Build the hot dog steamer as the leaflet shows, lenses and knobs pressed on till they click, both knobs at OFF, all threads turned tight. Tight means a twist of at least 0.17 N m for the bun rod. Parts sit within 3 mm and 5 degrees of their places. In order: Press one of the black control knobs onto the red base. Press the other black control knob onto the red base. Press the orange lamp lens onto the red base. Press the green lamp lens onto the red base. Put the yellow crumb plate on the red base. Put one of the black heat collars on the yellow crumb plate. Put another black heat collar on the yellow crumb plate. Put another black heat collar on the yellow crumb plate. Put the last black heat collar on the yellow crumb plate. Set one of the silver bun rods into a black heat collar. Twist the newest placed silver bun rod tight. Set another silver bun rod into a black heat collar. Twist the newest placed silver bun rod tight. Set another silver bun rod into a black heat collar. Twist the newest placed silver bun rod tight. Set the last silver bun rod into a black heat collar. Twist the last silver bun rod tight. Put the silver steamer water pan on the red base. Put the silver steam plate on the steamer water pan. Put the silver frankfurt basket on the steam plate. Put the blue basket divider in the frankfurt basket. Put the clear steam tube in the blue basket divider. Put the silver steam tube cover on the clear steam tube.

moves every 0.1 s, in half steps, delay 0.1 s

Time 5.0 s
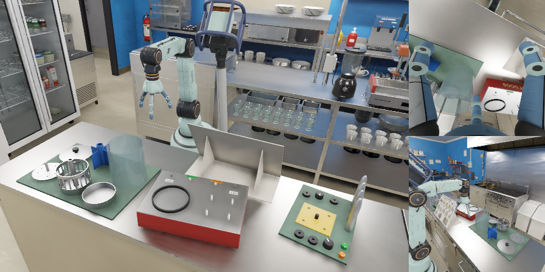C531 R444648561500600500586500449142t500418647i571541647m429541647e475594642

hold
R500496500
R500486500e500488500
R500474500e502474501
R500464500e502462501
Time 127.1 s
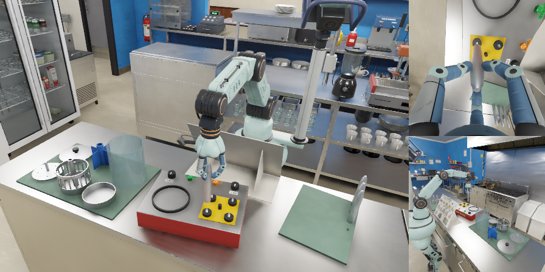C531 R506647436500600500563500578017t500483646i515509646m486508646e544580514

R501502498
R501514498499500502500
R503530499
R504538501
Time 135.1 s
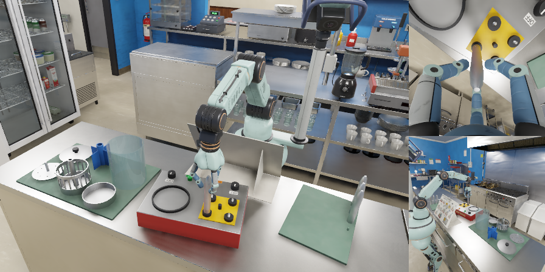C531 R507659436500600500600500496032t500476646i520512646m479512647e544581513

R500500500500392500500
R500500500498406499500
R500500500498434499500
R500500500499470502500
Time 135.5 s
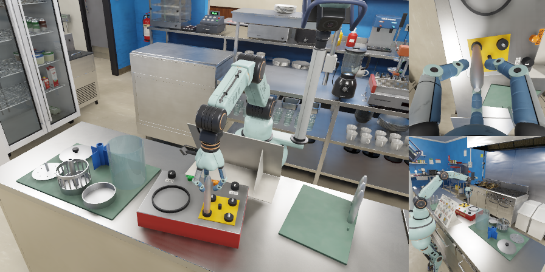C531 R507659436500600500572499569032t500476646i520512646m479512647e544581513

R500500500
R500500500500500500500
hold
hold
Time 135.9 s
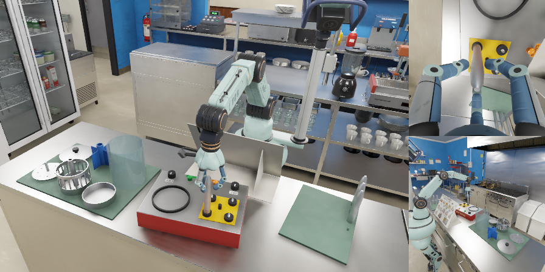C531 R507659436500600500562500578032t500476646i520512646m479512647e544581513

Rt500504500i496498500m504498500
hold
Rt500504500i496498500m504498500
Rt500504500i496498500m504497500
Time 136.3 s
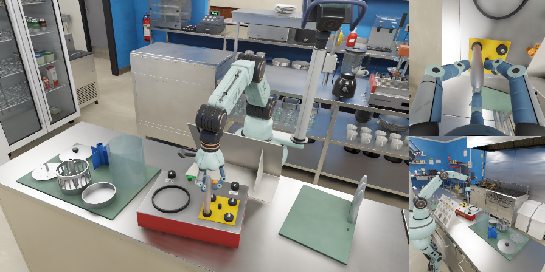C531 R507659436500600500563500578026t500479646i518511646m482511647e544581513

Rt500504500i496498500m504497500
Rt500501500i499499500m501500500
Rt500507496i490494494m510494494
Rt500515492i480488487m520489487
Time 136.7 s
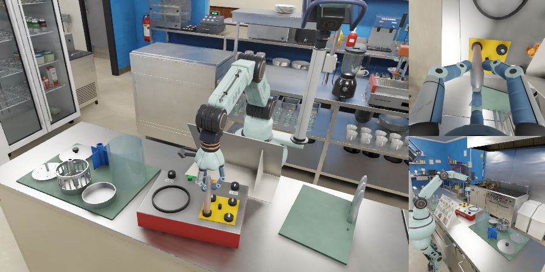C531 R507659436500600500563500578021t500482647i516510647m484509647e544581513

Rt500521489i474485482m526485482
Rt500520489m525486483
R500498500500518500500
R500498500500550500500i476485483
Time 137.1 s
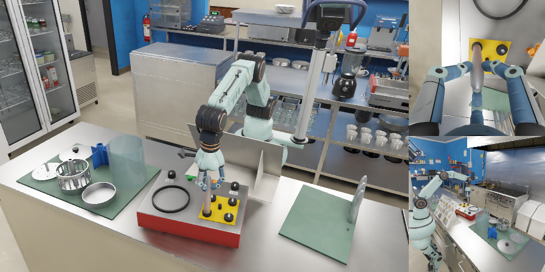C531 R507660436500600500564500577018t500483646i515509646m486509646e544581513

R500498500500580500500
R500498500500602500500
R500498500500614500500
R500498500500618500500
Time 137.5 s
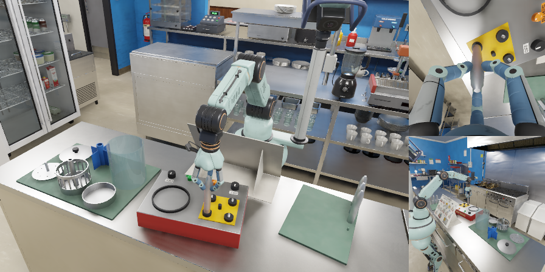C531 R507660436500600500597500524018t500483646i515509646m486509646e544581513

R500498500500616500500
R502498501500614500500
R502498501500618500500
R500498500500616500500
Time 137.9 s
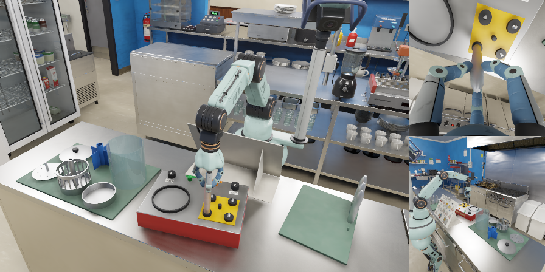C531 R506660436500600500581500442017t500483646i515508646m486509646e544581513

R502498501500618500500i475486483m523485483
R502498501500616500500
R502498501500616500500
R502498501500616500500
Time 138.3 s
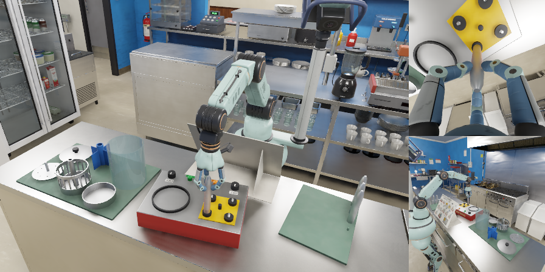C531 R506660436500600500508500400017t500483646i515509646m486509646e544581513

R500498500500618500500
R500498500500614500500
R503498499500614500500
R501498498500618500500
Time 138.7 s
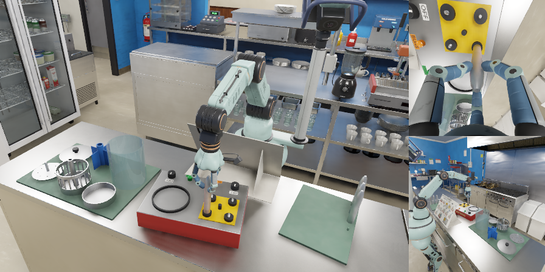C531 R507660436500600500428500430017t500483646i515509646m486509646e544581513

R501498498500616500500
R500498500499616502500
R500498500499616502500
R501498498500618500500
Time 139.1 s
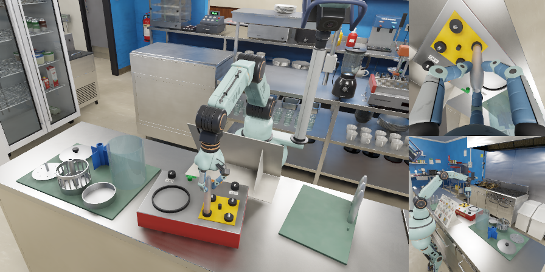C531 R507660436500600500400500510017t500483646i515509646m486508646e544581513

R501498498500616500500
R500498500500616500500
R500498500500616500500
R500498500500618500500
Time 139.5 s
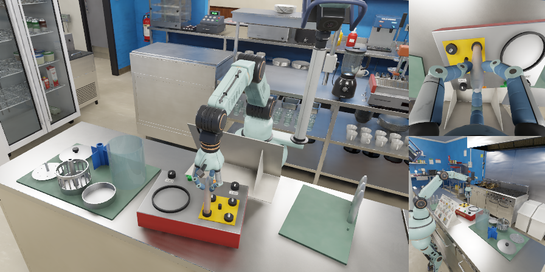C531 R507660436500600500443500582017t500483646i515509646m486509646e544581513

R500498500500608500500
R500498500500594500500
R500498500500568500500
R500498500500530500500
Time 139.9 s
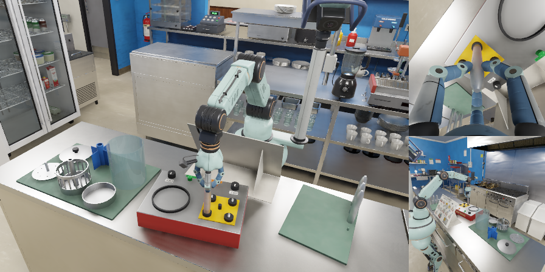C531 R507660436500600500515500599017t500483646i515509646m486509646e544581513

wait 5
R500496500
hold
hold
Rt500510495i487492493m512492493
R500494500t500499500i499500500m501500500
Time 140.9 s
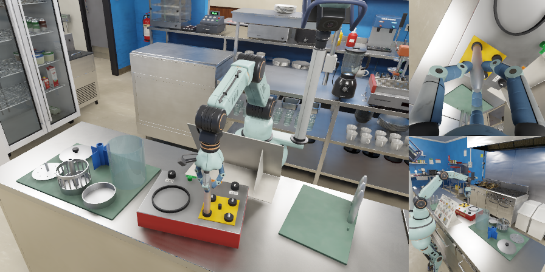C531 R507660436500600500522500598018t500483646i515509646m486509646e544581513

Rt500498500i502501500m498501500
R500496500500496500500t500496500i503502500m497502500
R500500500500466500500i503501499
R500502500500434500500
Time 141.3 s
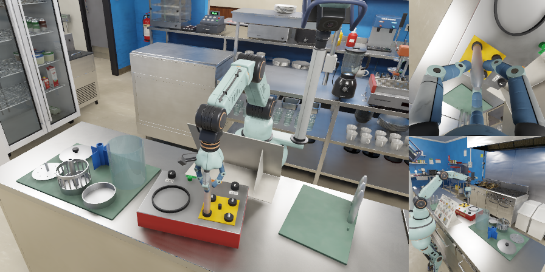C531 R507659436500600500518500598024t500480646i517511646m483510646e544581513

R500502500500406500500t500498500i502501500m498501500
R500502500500390500500m498501500
R500500500500386500500m498501500
R500500500500386500500t500499501i501501501
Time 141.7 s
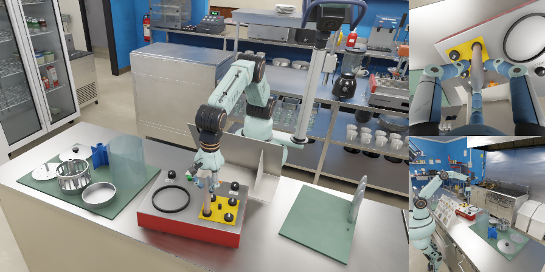C531 R507659436500600500449500586029t500477646i519511646m481512646e544581513

R500500500500384500500
R500500500500384500500m499500500
R500500500500384500500
R500498500498386499500
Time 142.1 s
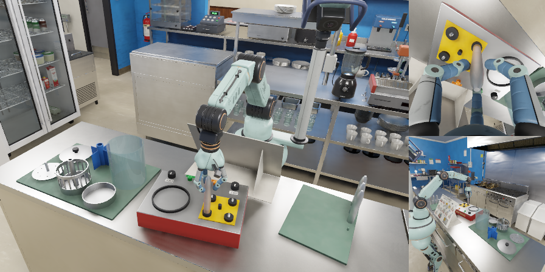C531 R507659436500600500401500516031t500477647i520512647m480512646e544581513

R500498500498384499500
R499500502500382500500
R500502500500386500500
R500500500500382500500
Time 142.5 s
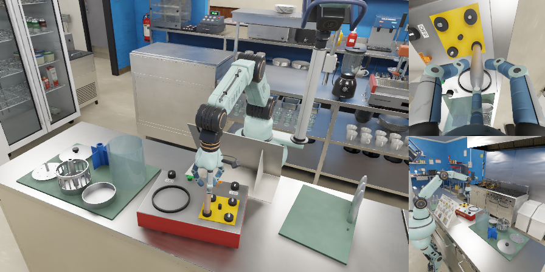C531 R506659436500600500424500435031t500477647i520512647m479512646e544581513

R500500500500384500500
R500500500500384500500
R500500500500382500500
R500500500500386500500
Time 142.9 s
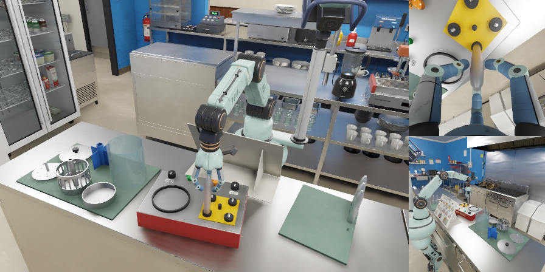C531 R507659436500600500501500400031t500477647i520512647m479512646e544581513

R500500500500384500500
R500500500500382500500
R500500500500384500500
R500500500500382500500
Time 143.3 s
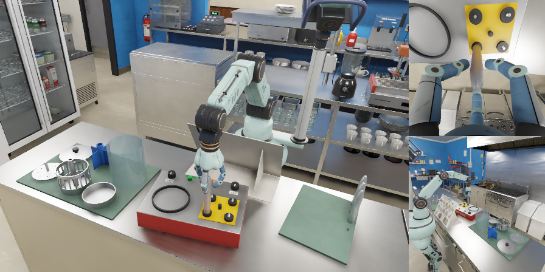C531 R507659436500600500576500435031t500477647i520512647m479512646e544581513

R500500500499382502500
R500500500499386502500
R500498500500382500500
R500500500500388500500
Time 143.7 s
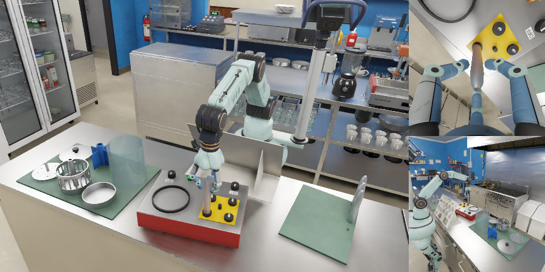C531 R506659436500600500599500516031t500477647i520512647m479512646e544581513

R500500500500396500500
R500500500500416500500
R500500500500452500500
hold
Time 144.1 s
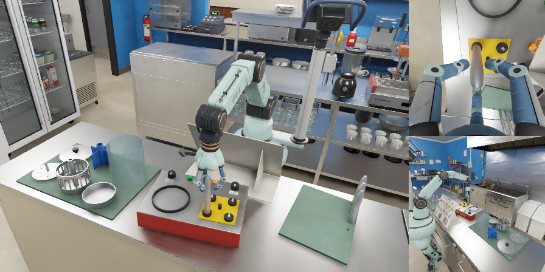C531 R506659436500600500565500576031t500477647i520512647m479512646e544581513

R500500500500498500500
hold
Rt500506500i495497500m504498500
hold
Rt500506500i495497500m504498500
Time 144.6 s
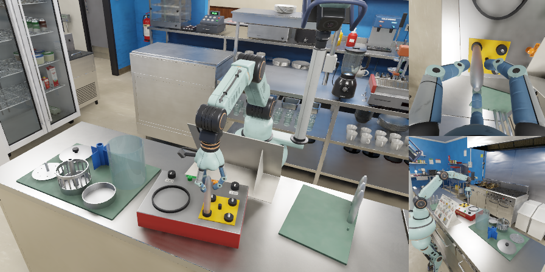C531 R506659436500600500563500578027t500480647i518511647m481511646e544581513

Ri495497500m504498500
Rt500500499i499499499m504498500
Rt500505498i494496497m504497498
Rt500514494i484491491m514492492
Rt500518492i480488488m518490489
R500500500500506500500
